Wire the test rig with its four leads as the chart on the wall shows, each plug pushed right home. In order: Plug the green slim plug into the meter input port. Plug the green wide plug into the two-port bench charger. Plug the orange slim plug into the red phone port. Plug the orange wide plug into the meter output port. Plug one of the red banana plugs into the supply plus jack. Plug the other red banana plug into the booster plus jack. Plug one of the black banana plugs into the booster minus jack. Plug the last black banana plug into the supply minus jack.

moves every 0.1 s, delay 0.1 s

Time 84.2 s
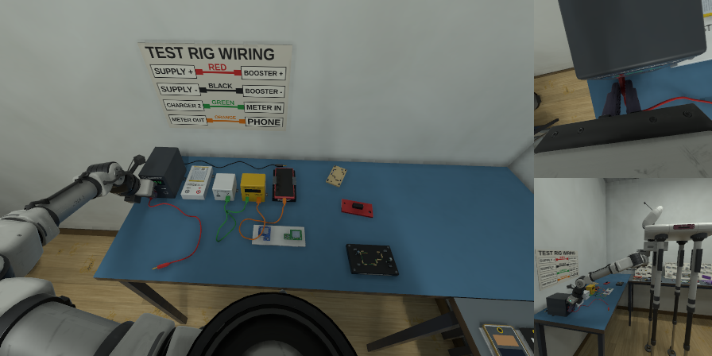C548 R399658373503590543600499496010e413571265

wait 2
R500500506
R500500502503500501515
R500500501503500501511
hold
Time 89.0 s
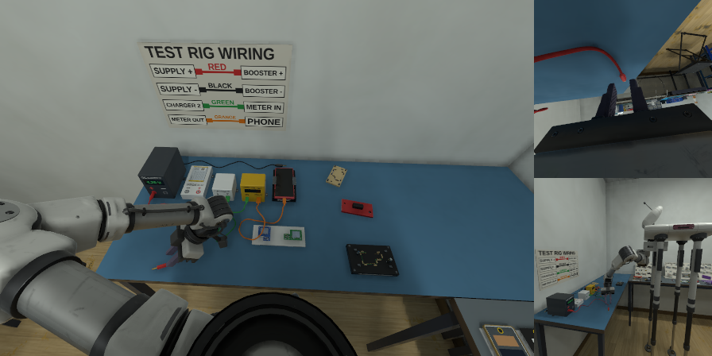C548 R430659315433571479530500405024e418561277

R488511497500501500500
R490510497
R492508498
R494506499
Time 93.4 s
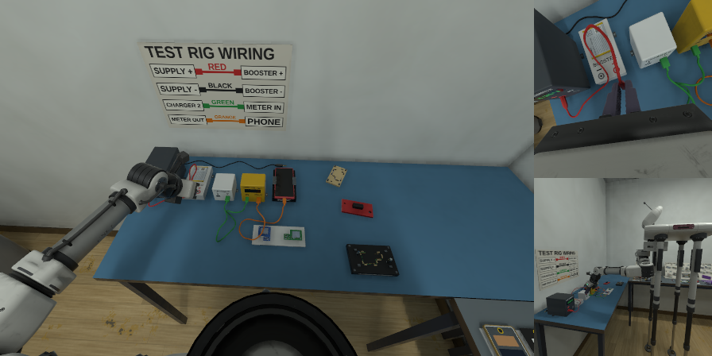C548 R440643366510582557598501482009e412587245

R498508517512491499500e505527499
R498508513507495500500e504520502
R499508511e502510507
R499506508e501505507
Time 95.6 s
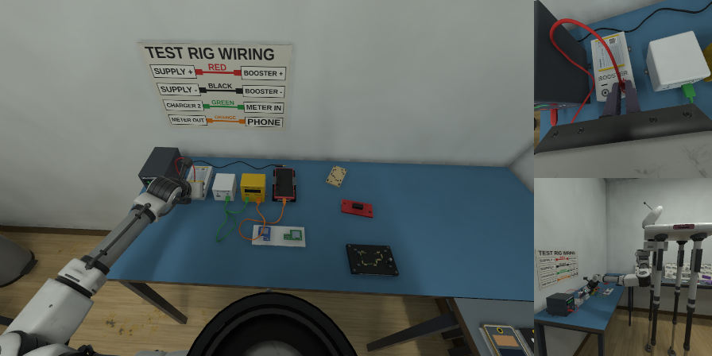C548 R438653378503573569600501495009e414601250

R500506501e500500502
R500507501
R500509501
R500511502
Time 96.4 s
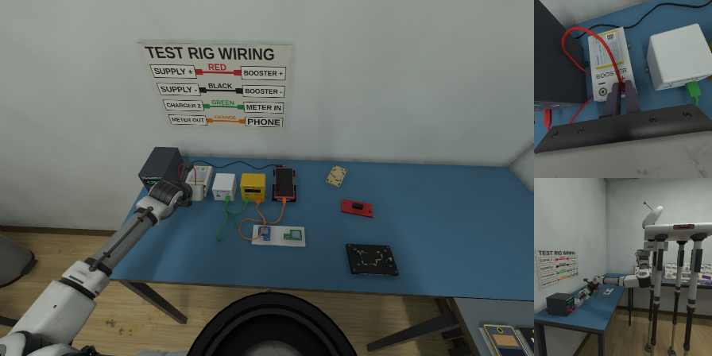C548 R438655378503572570600501495009e414603250

hold
R500507501
R500502501497499499515
R501501501498499499511
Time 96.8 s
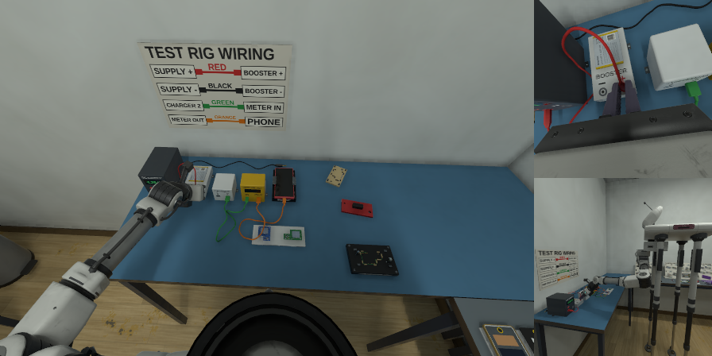C548 R438655378503572569600500495009e414602249

R501501501499500500500
hold
hold
hold
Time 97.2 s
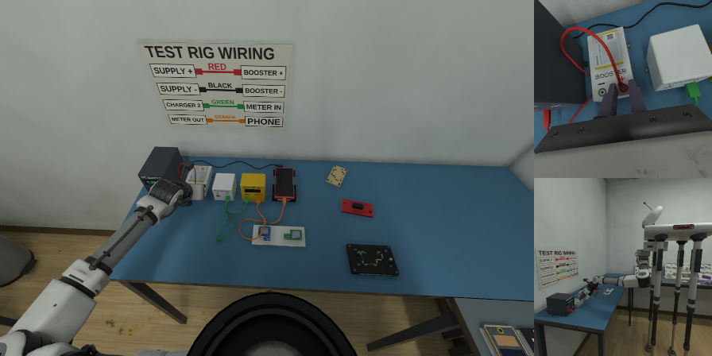C548 R439655378503573568600500495020e414602250

R500498499
R500490492
R503482488
R515476497
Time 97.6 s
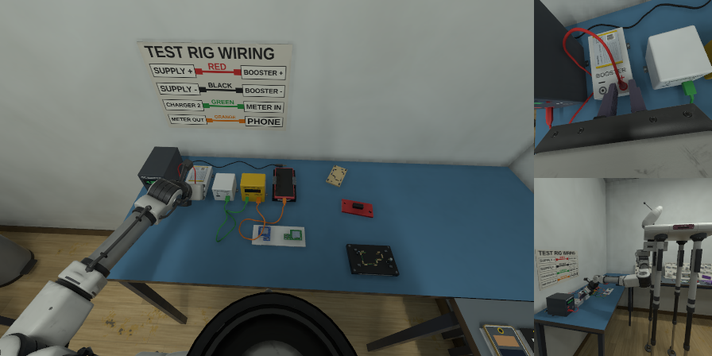C548 R439653376503573568600500495020e414601248

R529475510499499500500e498490519
R533484519497497500500e501492536
R529493521494494500505e503494541
R521499517491490499500e506493544
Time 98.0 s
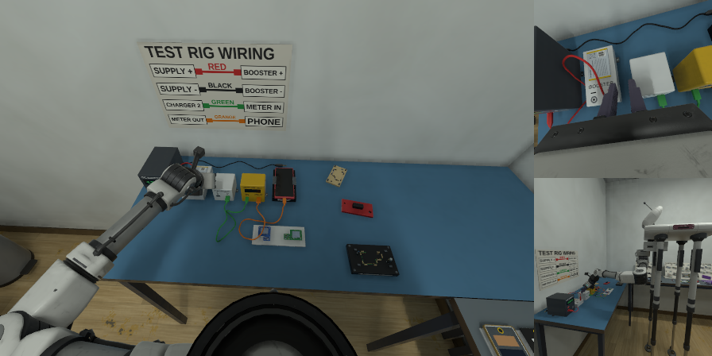C548 R451645381500576565600500500020e414597259

R516500512489488499500
R514501509487487498500
R514501508487486497500
R514502509487486497497
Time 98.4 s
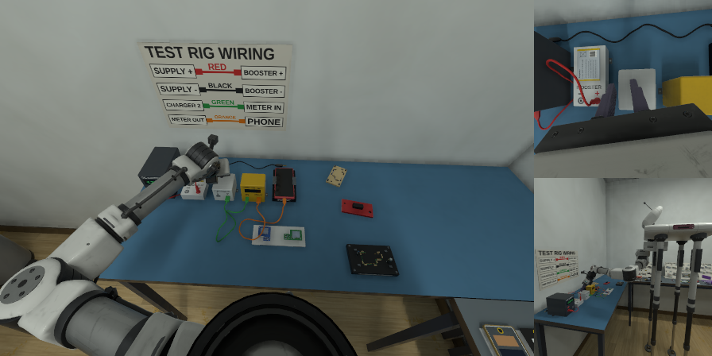C548 R458645385492587549598498519025e418594277

R514501509488486496500
R515501508488486495500
R515501508488486495500
R516501509488487494500e518495531
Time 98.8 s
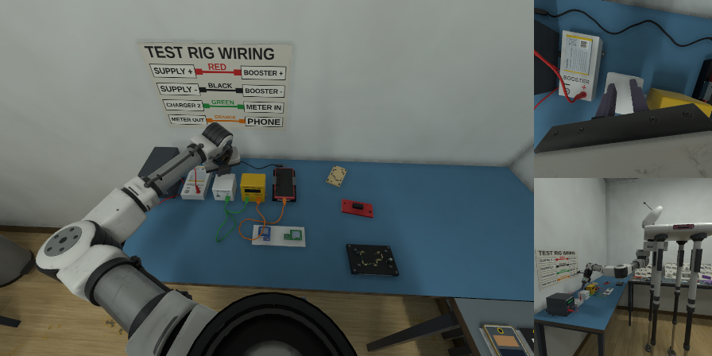C548 R465645389490595531592497539022e425592292

R516501509489487493500e518494529
R516501509489486493500e519499526
R516501509490486492500e520501526
R517500509490487492500
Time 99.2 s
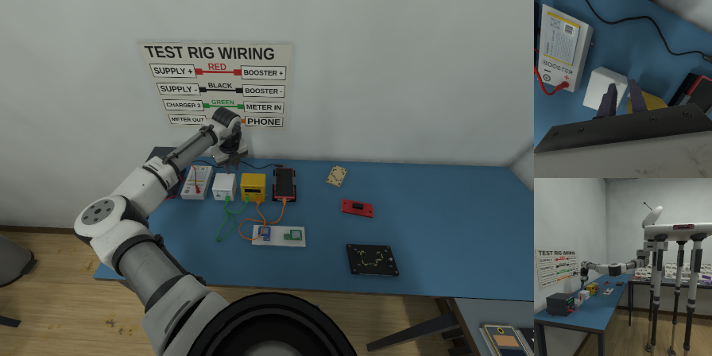C548 R472646393496599513582495558022e433591304

R516500509491487491500
R517500510492486490500
R517500510492486490500
R518500511492486490500
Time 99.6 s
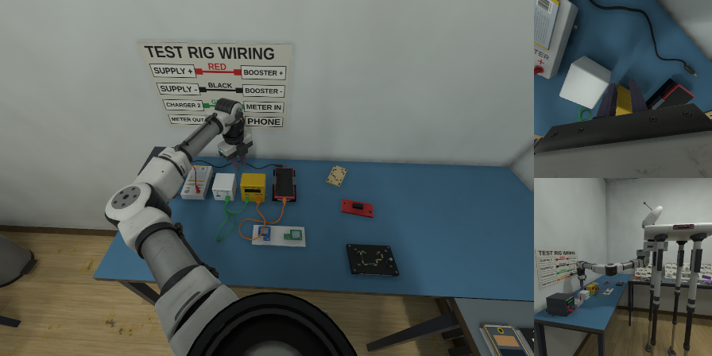C548 R479646397509600500568494574022e441592312

R518500511493486490500
R518499511494487489500
R518500511494487488500
R518500511495486488500
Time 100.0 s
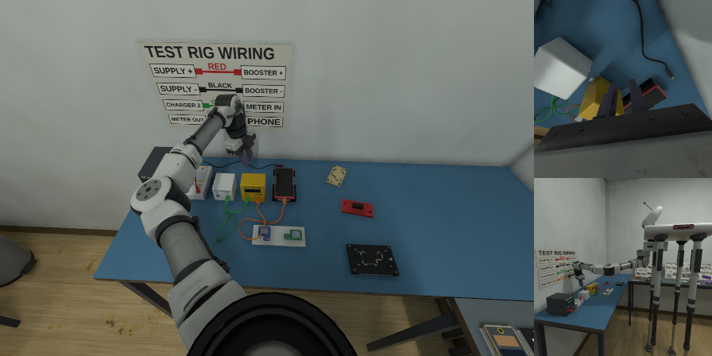C548 R487646401526596493550493586022e449595318

R519500512496486488500
R518501512496486488500
R518503512497486487500e508507504
R518503513498486487500
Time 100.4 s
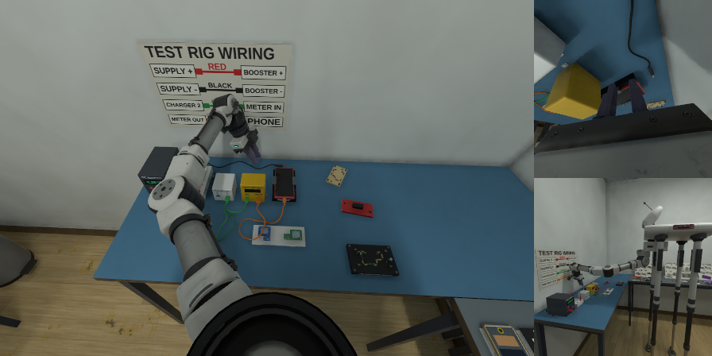C548 R495646406544589495529491595022e453598320

R517503513499487487500
R517505513499487487500
R516507513500486487500
R516509512500486487500
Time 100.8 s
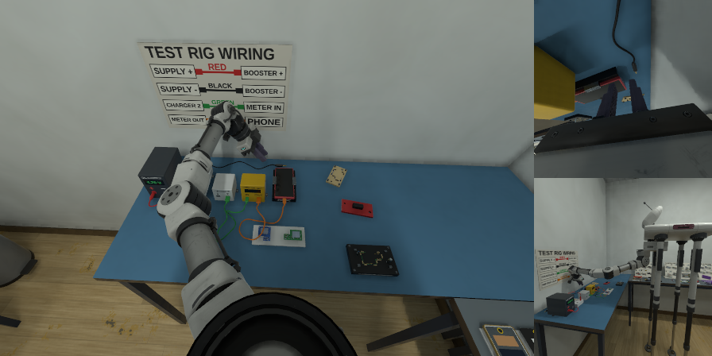C548 R502648412561579503508490599022e456604320

R514509511501486487500
R512511509502488488500
R508512508502490490500
R505513505
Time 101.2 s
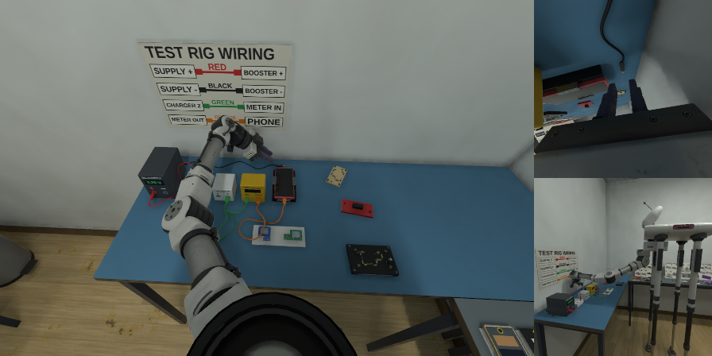C548 R507653416572568516488488599022e456613316

R502512502
R501510501
R500506501
R500503500
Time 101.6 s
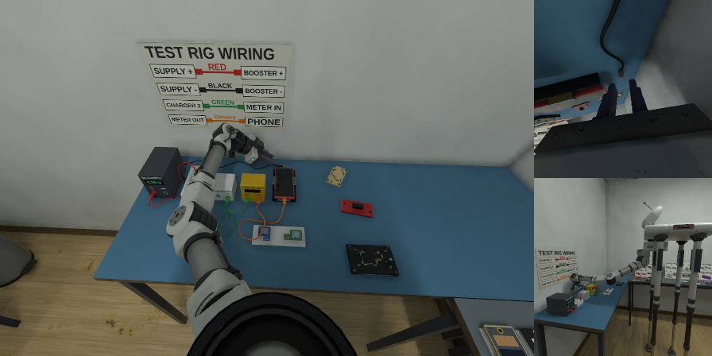C548 R508657417572567517487488598022e457615316

hold
hold
hold
R505504501
R510508501
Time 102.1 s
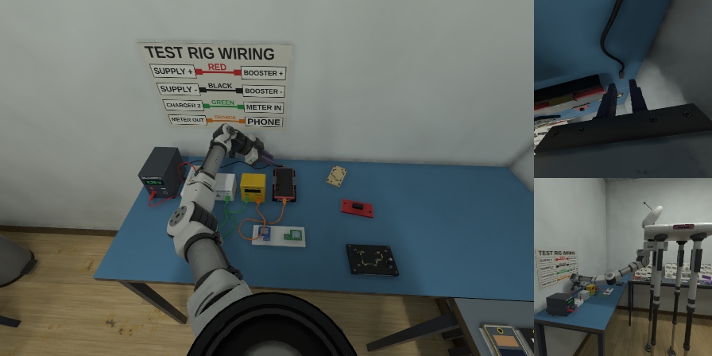C548 R508658417572567517487488598022e458615316

R513512501
R512513501
R510511501
R508508502e504500503
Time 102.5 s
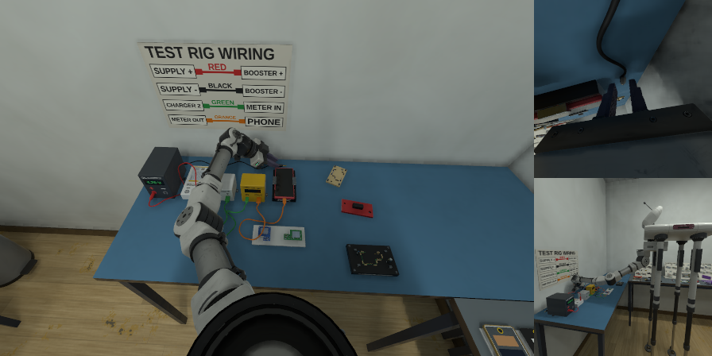C548 R513663417572567517487488598022e460617317

R506506502e503499503
R504504501e502500502
hold
R501501500500500500478
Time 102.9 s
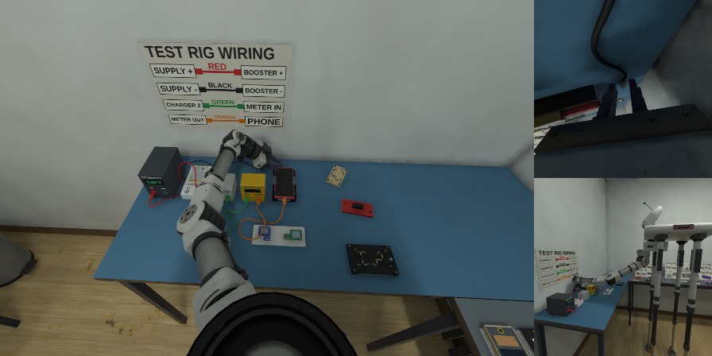C548 R515664418572567517487488598022e462617318

hold
hold
hold
hold
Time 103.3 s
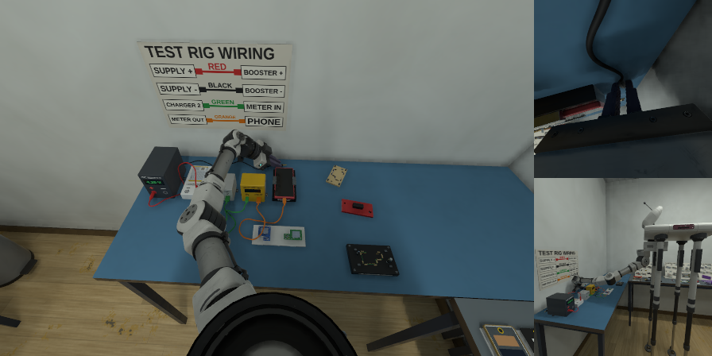C548 R515664418573567517487488598010e462617318

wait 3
R503489498
R509477495
R521470489500502502500
R534471482499505503500
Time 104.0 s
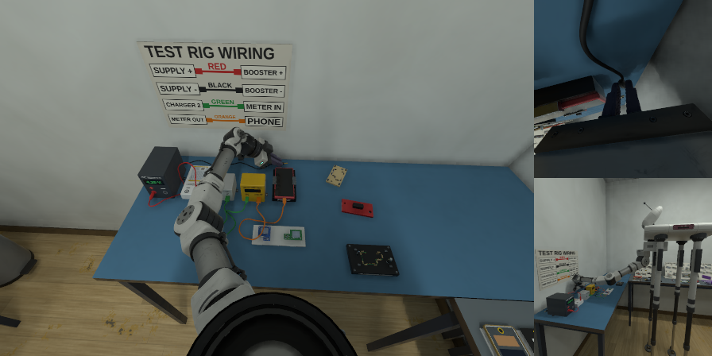C548 R518658416572567517487488598010e459616316

R541474477499508507500e498488505
R544478475499511510500e503481511
R544479474499513512500e509478515
R543479474499513512500e514478517
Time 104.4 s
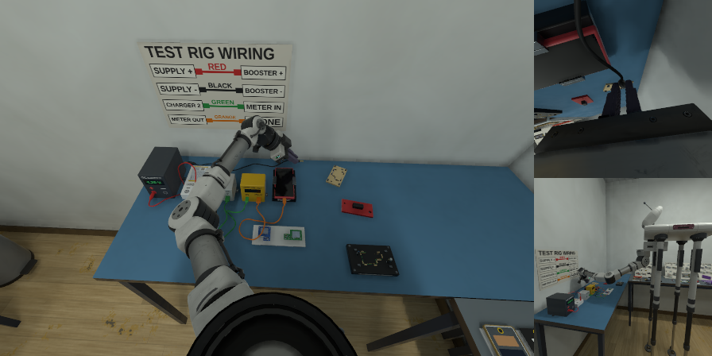C548 R535648406565575508502488599010e460610320

R543479475500513512500e517476517
R543479476501513512500e521475518
R543479476501513512500e524475517
R541478476502512511500e526474517
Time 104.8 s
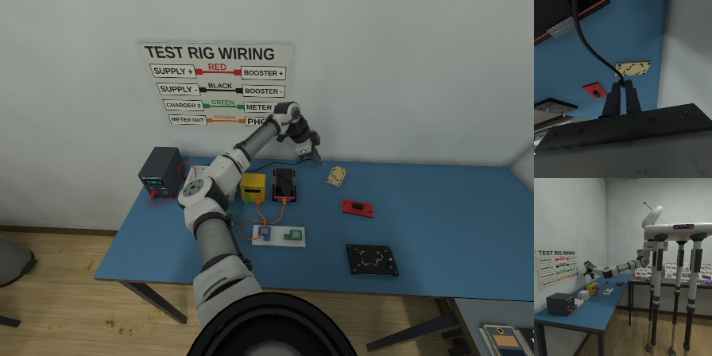C548 R552640397553585498520490597010e466602326

R533475475503512511500
R518474476503513512500
R487478484504513511500
R458484493504513511500
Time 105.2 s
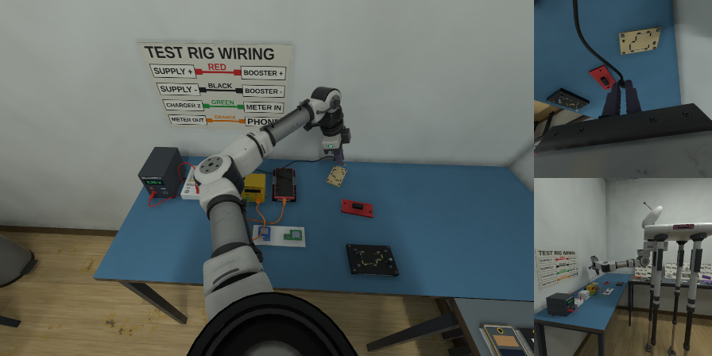C548 R565628385534594493542491590010e474589332

R443488499504512511500e471481491
R441490501505512511500
R441490501506513511500
R441490501506513510500
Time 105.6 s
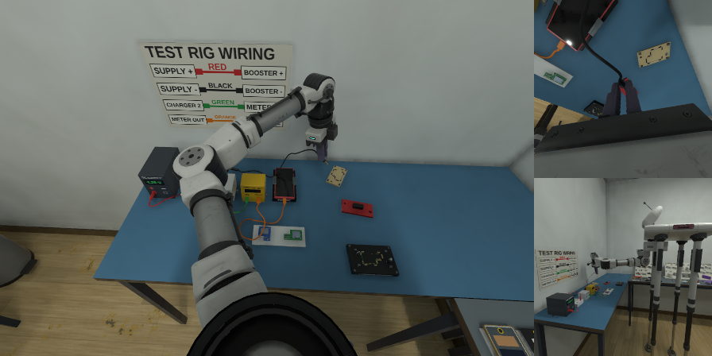C548 R541623385518598496559492581010e462582327

R442490502506512510500e468485483
R442490502507512510500e469485482
R443489501508513509500e468488478
R443490502508513508500e468490476
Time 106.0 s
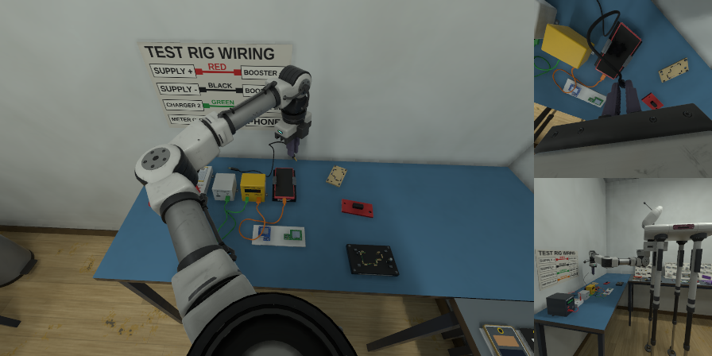C548 R520620385506600503572494569010e452578321

R443492500508512508500e467490472
R444493498509512508500
R444499492510512508500
R446502488510513507500e464504458
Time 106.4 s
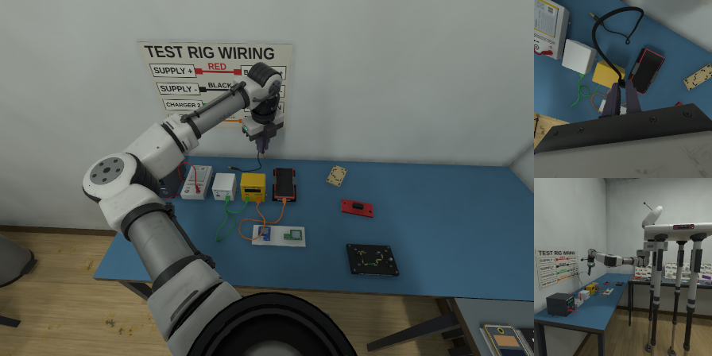C548 R492615385495598519586495551010e433574305

R448506484510513506500e463506450
R449508481510512505500e466509446
R450510480510512505500
R451509481511512505500
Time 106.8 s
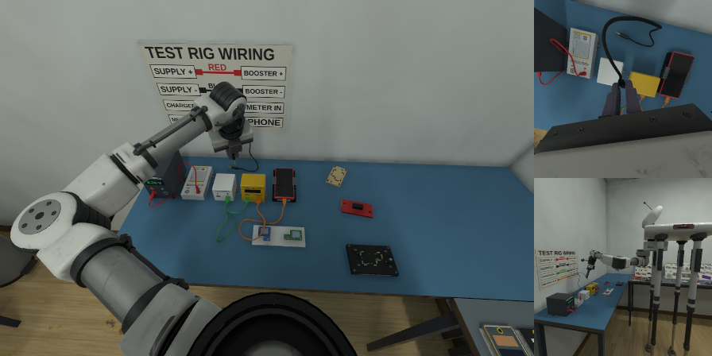C548 R470618378491593535594496534010e419579283

R451510481511512504500e479519437
R451511482511512503500e484522434
R454518488512513502500e492528441
R458525496512513502500e498533450
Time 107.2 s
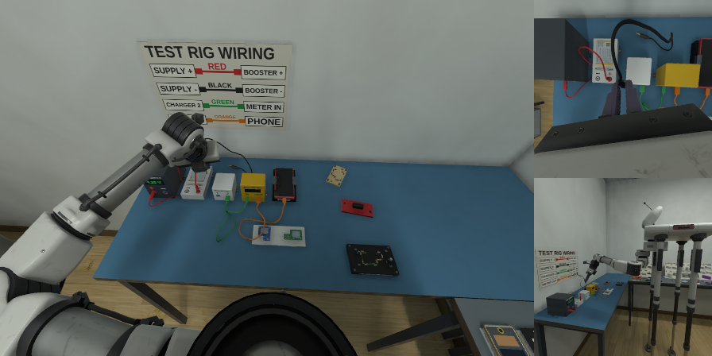C548 R448623371494585552599497515010e412589257

R462532506512512502500e503534464
R466535514512511501500
R474538514508508500500
R481537510504504500500
